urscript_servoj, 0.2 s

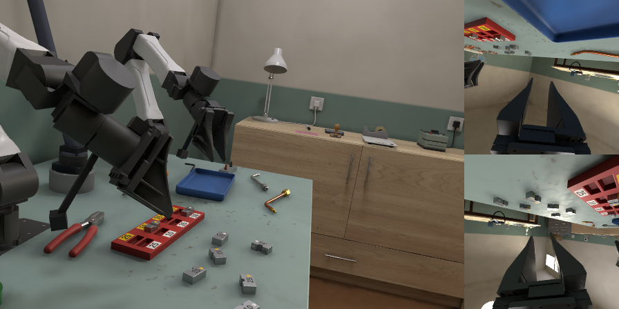R joints -10 -41 151 18 58 -40, 326 -278 104, 74 42 -53, -60 76 -25, 32. L joints 30 -33 153 -4 78 -4, 316 113 108, 65 -62 -44, 68 73 -3, 32. Camera 518 -823 326, -17 96 -21, 97 20 13
servoj([-0.1728, -0.7175, 2.6411, 0.3219, 1.0044, -0.6991]) # right
rq_move(146) # right
servoj([0.5306, -0.5720, 2.6727, -0.0661, 1.3663, -0.0724]) # left
rq_move(146) # left

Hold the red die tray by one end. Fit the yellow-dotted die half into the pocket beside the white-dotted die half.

servoj([-0.1794, -0.6146, 2.5552, 0.4744, 0.9279, -0.8652]) # right
servoj([0.6765, -0.3897, 2.5439, -0.0288, 1.3502, -0.1563]) # left
